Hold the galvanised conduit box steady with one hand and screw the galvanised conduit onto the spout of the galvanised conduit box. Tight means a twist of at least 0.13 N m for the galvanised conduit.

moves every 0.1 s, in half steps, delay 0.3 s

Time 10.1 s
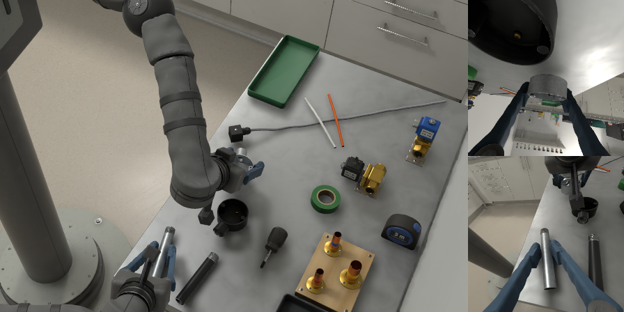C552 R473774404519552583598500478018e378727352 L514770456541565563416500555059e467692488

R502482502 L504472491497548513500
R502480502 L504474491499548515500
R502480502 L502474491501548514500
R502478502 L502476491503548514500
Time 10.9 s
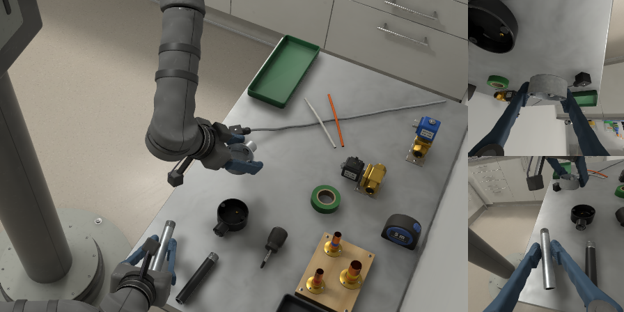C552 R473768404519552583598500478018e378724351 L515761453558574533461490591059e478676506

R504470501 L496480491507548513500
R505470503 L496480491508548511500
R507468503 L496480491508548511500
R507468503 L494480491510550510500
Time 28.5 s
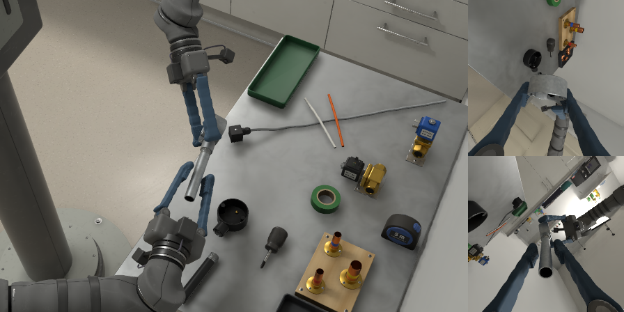C552 R490740426525500597410463523031e393721355 L494742446523556420532418452059e481678577

R500500500464500356500
R500500500464502356500
R500500500466502356500
R500500500466500356500
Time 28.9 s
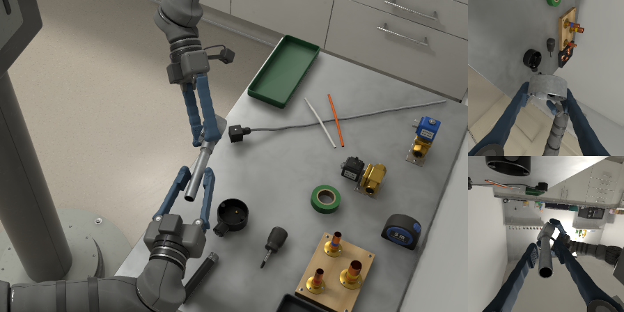C552 R490740426525500597413544522031e392727357 L494742446523556420532418452059e481678577

R500500500466500358500
R500500500466500356500
R500500500466500356500
R500500500466500356500
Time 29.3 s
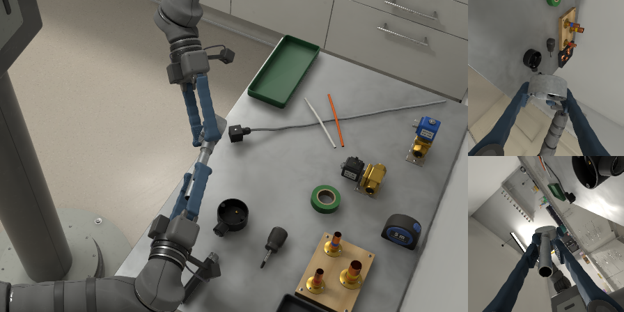C552 R490740426525500597473596507031e391732359 L494742446523556420532418452059e481678577

R500500500464502356500
R500500500464502356500
R500500500466500356500
R500500500466500356500
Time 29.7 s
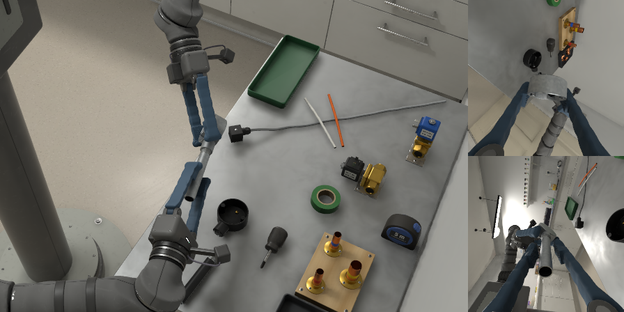C552 R490740426525500597559579485031e390736362 L494742446523556420532418452059e481678577

R500500500466500356500
R500500500464500356500
R500500502466500364500
R500500500476500403500
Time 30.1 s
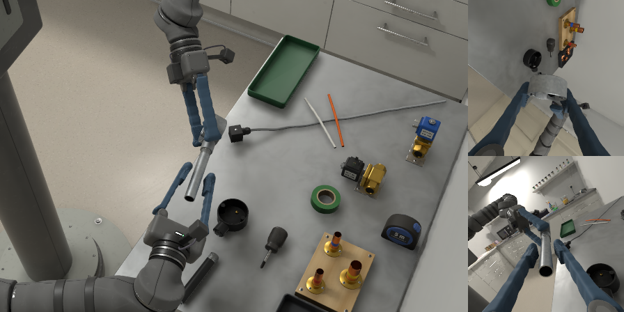C552 R490740426525500597595519475031e390740364 L494742446523556420532418452059e481678577

R498500500487500446500
hold
R500498500499500494469
R500500500
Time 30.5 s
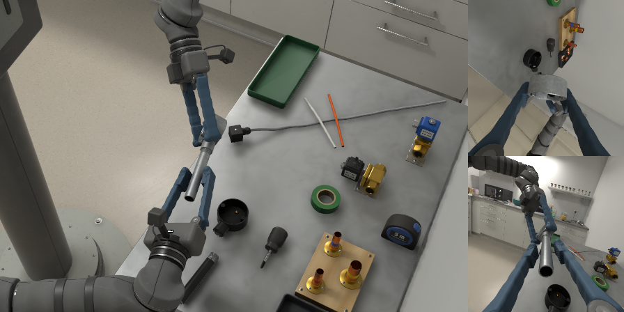C552 R490740426525500597584450478031e390742366 L494742446523556420532418452059e481678577

hold
hold
hold
hold
R500500500
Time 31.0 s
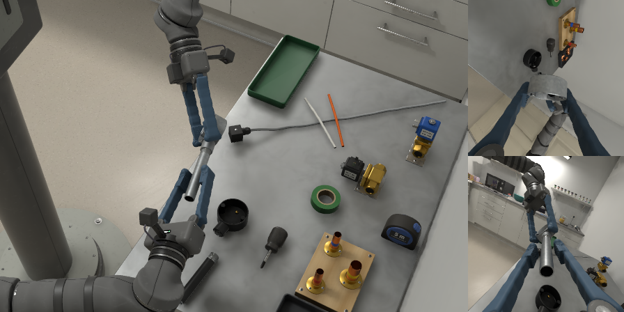C552 R490740426525500597581446479031e390742366 L494742446523556420532418452059e481678577

hold
R500500500502500508500
R500500500511500545500
R500500500523500589500
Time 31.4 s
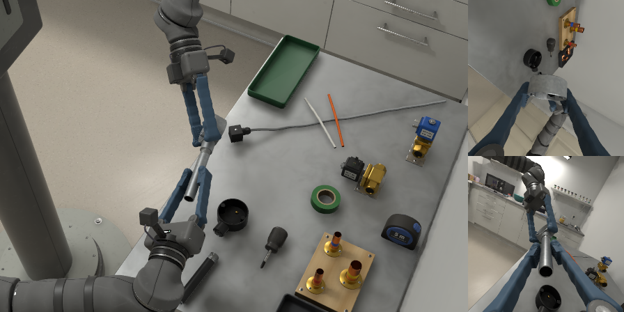C552 R490740426525500597581446479018e390742366 L493742446523556420532418452059e481678577

R500500500529500623500e500478482 L500498500
R500500500533498638500
R498500500534498644500
R500500500536500646500
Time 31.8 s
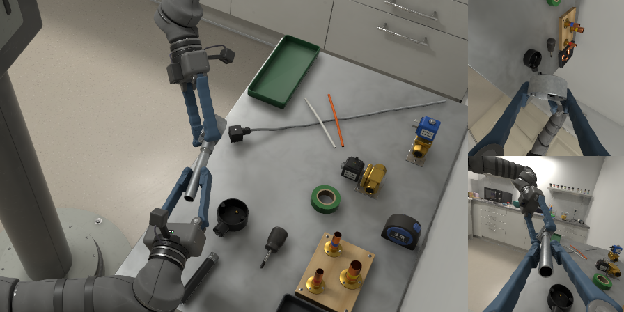C552 R490740426525500597596491475018e390741365 L494742446523556420532418452059e481677577

R498500500534500646500
R500500500534500644500
R500500500534498644500
R500500500536500644500
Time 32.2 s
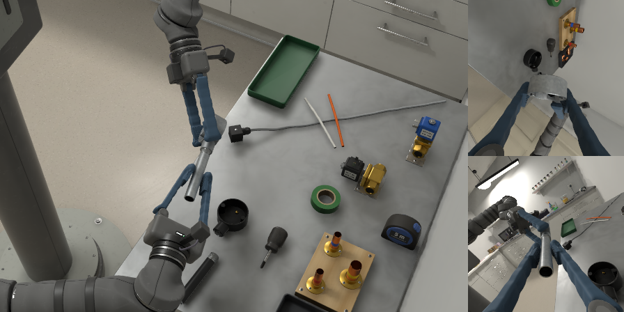C552 R490740426525500597577560480018e390737362 L493742446523556420532418452059e481678577

R500500500536500646500
R500500500534500646500
R500500500534498646500
R500500500534498644500
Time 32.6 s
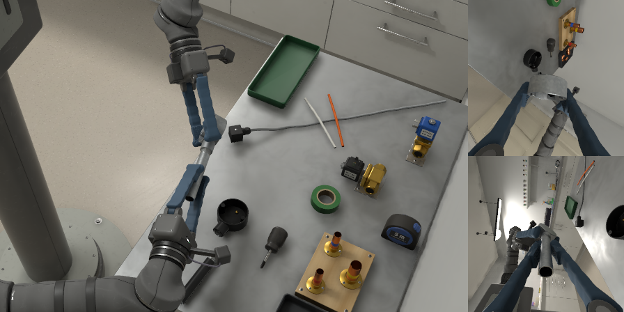C552 R490740426525500597509600498018e390733360 L494742446523556420532418452059e481677577

R498500500534500644500
R500500500534500644500
R498500500534500646500e507462484
R500500500536498646500e511462485
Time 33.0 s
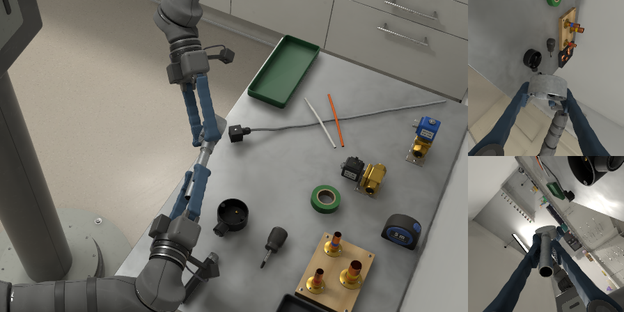C552 R490740426525500597434573517018e391729358 L494742446523556420532418452059e481678577

R500500500536498646500
R500500500536498644500
R500500500534498644500
R498500500534498644500
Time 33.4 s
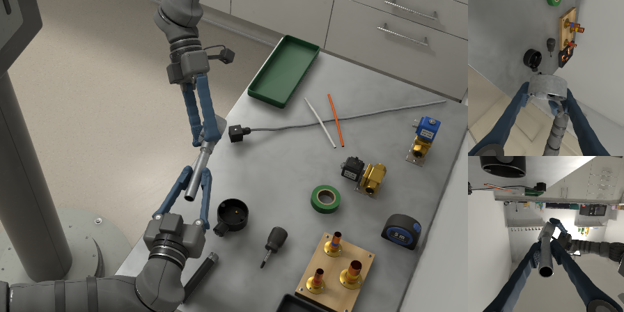C552 R490740426526499597404488525018e392723355 L493742446523556420532418452059e481678577

R498500500534498644500
R498500500536498646500
R500500500536498646500
R500500500536498646500
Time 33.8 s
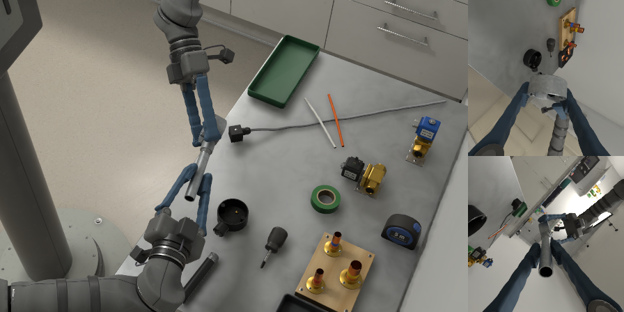C552 R490740426526500597444418515018e394718354 L493742446523556420532418452059e481678577

R500500500536498644500
R500500502532500636514
R500500500525500599500
R500500500514500556500
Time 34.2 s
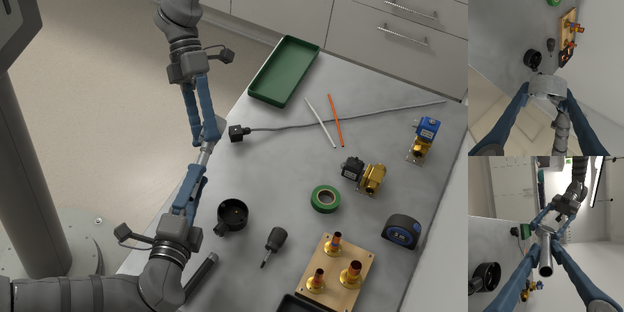C552 R490740427525500597512401497018e396712353 L493742446523556420532418452059e481677577

hold
hold
hold
hold
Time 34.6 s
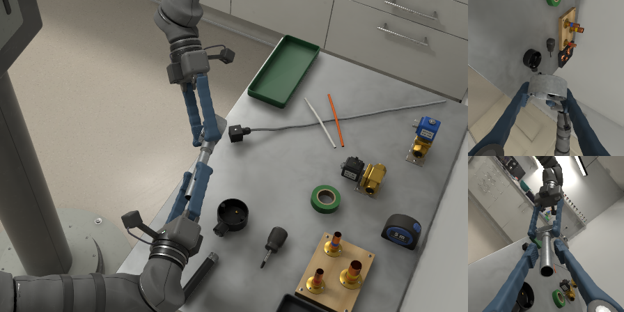C552 R490740427525500597553416486032e397709353 L494742446523556420532418452059e481678577

hold
R500500500488500453500
R500500500477500409500
R500500500467500372500
R500500500465500360500
R500500500466500356500
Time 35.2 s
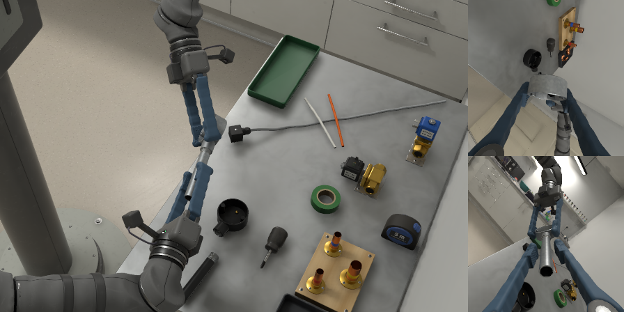C552 R490740427525500597543411488032e397710353 L494742446523556420532418452059e481678577

R500500500466500356500
R500500500466500356500
R500500500466500356500e489528506
R500500500464500356500
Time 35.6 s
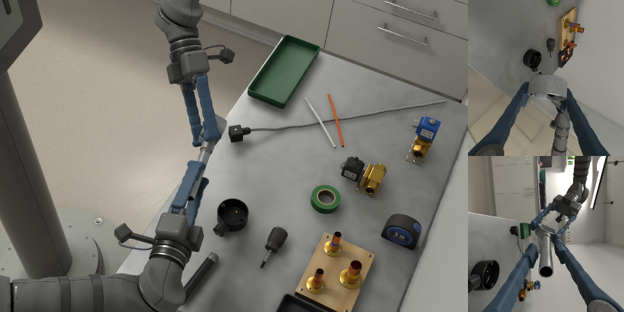C552 R490740427525500597468406508032e394716354 L494742446523556420532418452059e481678577

R500500500464502356500
R500500500466502354500
R500500500466500354500
R500500500466500354500
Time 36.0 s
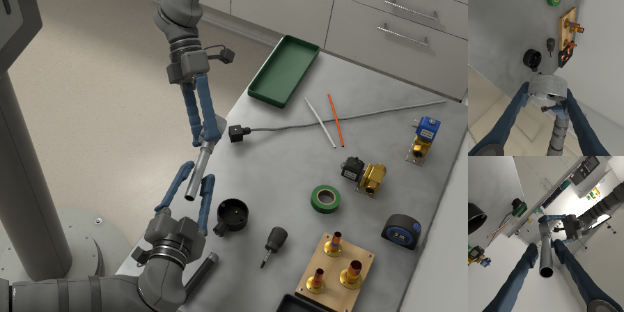C552 R490740427525500597411461523032e393721355 L494742446523556420532418452059e481678577

R500500500464500356500
R500500500464502356500
R500500500466502356500
R498500500466500356500
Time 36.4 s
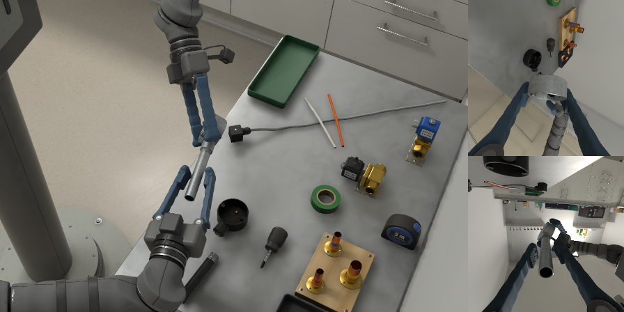C552 R490740427525500597412542523032e392727357 L494742446523556420532418452059e481678577

R498500500466500356500
R500500500464500356500
R500500500464500354500
R500500502464500354500
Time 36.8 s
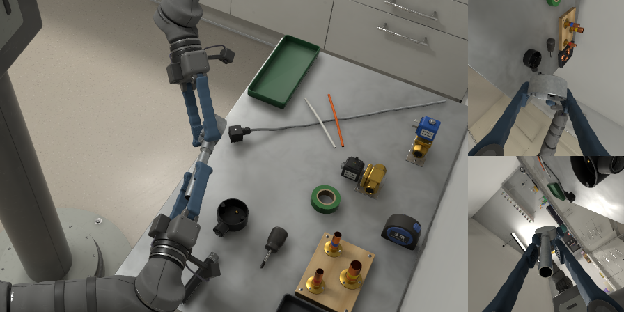C552 R490740427525500597471596508032e391732359 L494742446523556420532418452059e481678577

R500500500466500354500
R500500500466500356500
R500500500466500356500
R500500500466500356500
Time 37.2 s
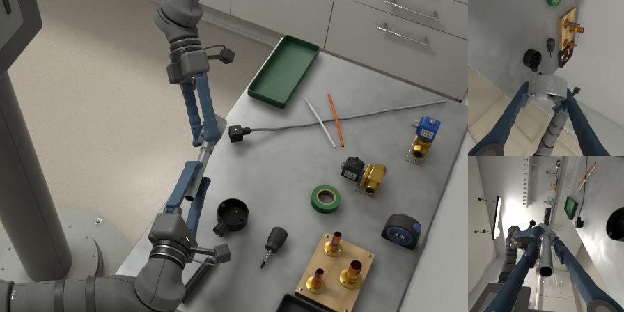C552 R490740427525500597550586487032e390736362 L494742446523556420532418452059e481678577

R500500500466500356500
R500500500466500356500
R500500500467500362500
R500500500475500399500
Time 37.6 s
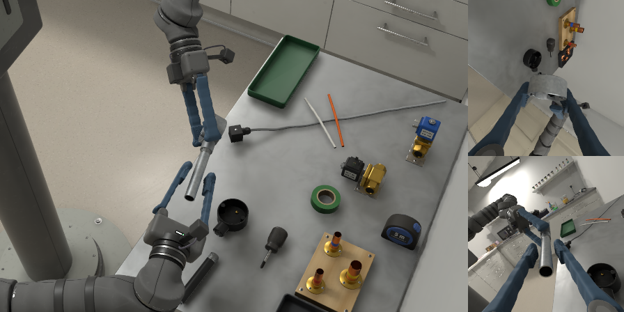C552 R490740427525500597596509475032e390740365 L494742446523556420532418452059e481678577

hold
hold
R500500500499500494468
hold
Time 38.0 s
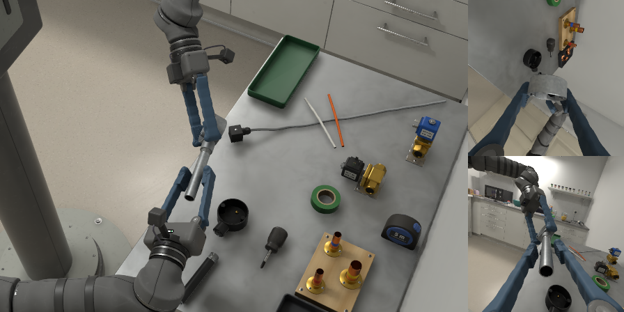C552 R490740427525500597584450478032e390742366 L494742446523556420532418452059e481678577

hold
hold
hold
hold
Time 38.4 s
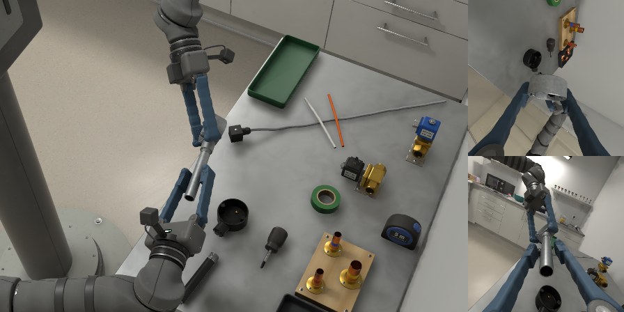C552 R490740427525500597581445479029e390743367 L494742446523556420532418452059e481678577

R500500500502500508500
R500500500512500547500
R500500500521500590500
R500500500530500625500
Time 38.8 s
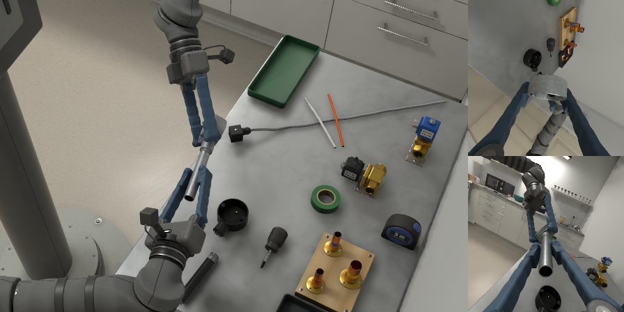C552 R490740427525500597581446479018e390743367 L493742446523556420532418452059e481678577

R500500500533500638500
R498500500534500644500e500474480
R498500500534500644500e500472480
R500500500536500644500e502472479
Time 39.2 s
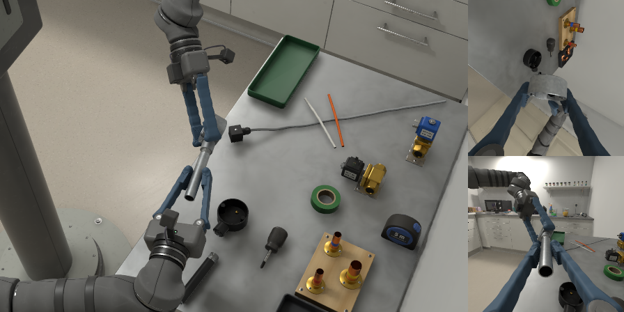C552 R490740427525500597596513475018e390741365 L494742446523556420532418452059e481678577

R500500500536500644500e503474483
R500500500536498646500
R500500500534498646500
R500500500534498646500
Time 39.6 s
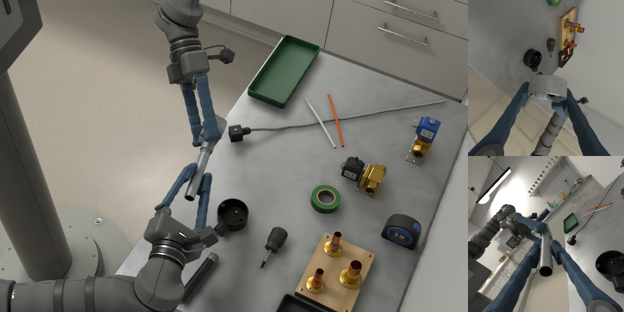C552 R490740427525499597564575484018e390736362 L494742446523556420532418452059e481678577

R500500500534500646500
R500500500534500644500
R500500500534500644500
R500500500534500644500
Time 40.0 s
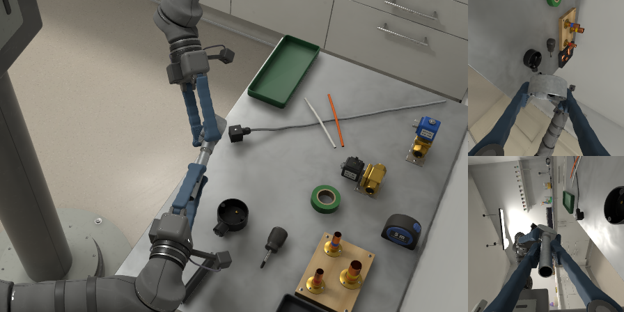C552 R490740427525500597478597506018e391732359 L494742446523556420532418452059e481678577

R500500500534500646500
R500500500534498646500
R500500500536498646500
R500502500536498644500
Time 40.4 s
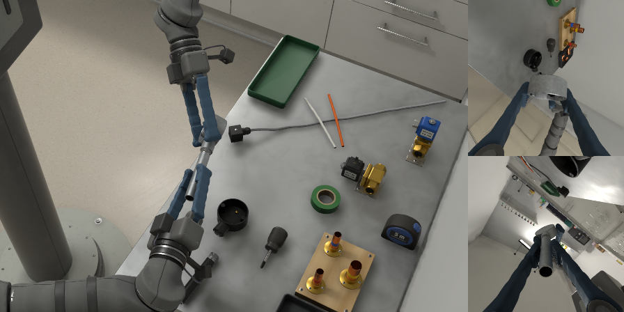C552 R490740427526500597415548523018e391728357 L494742446523556420532418452059e481678577

R498500500534500644500
R498500500534498644500
R498500500534498646500
R500500500536498646500e514458491
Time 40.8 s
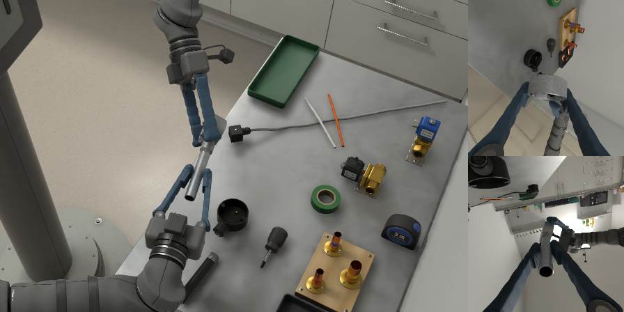C552 R490740427526500597409467524018e392723355 L493742446523556420532418452059e481677577

R500500500536498646500
R500500500536498644500
R500500500534498644500
R498500500534498644500
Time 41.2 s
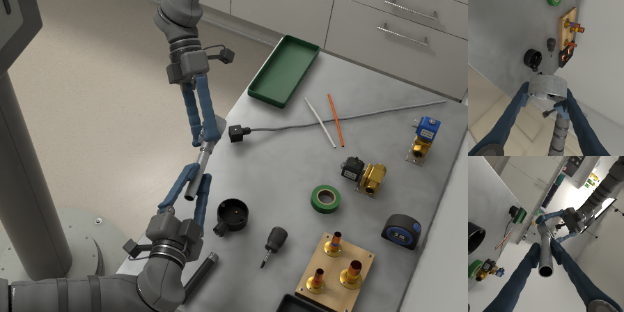C552 R490740427526500597453412512018e394716354 L493742446523556420532418452059e481677577

R498500500533500638514
R498500500525500599500
R500500500514500556500
hold
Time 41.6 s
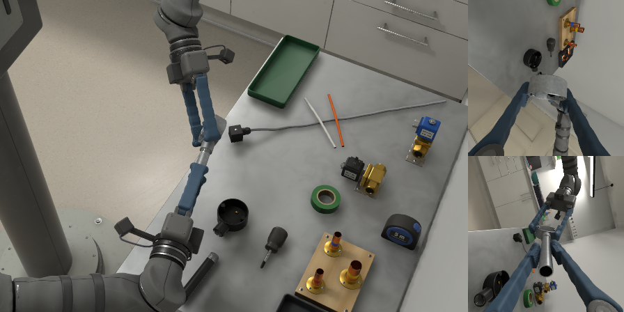C552 R490740427525500597539409490018e397710353 L493742446523556420532418452059e481678577

hold
hold
hold
hold
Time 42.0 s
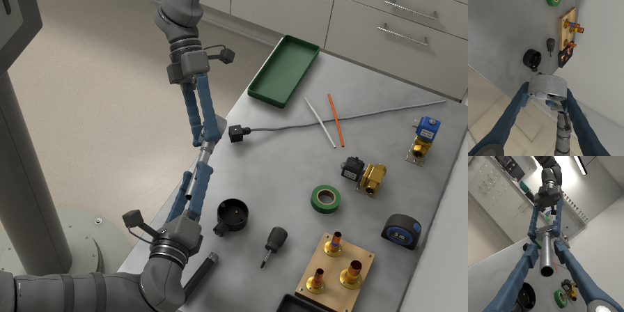C552 R490740427525500597553416486032e397709353 L494742446523556420532418452059e481678577

R500500500488500453500
R500500500477500409500
R500500500469500372500
R500500500467500360500
R500500500466500356500
R500500500466500356500
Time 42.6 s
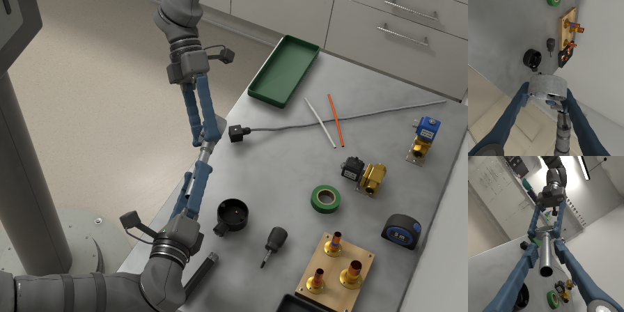C552 R490740427525500597518402495032e396711353 L494742446523556420532418452059e481678577

R500500500466502356500
R500500500464502356500
R500500500464502356500
R500500500464500354500
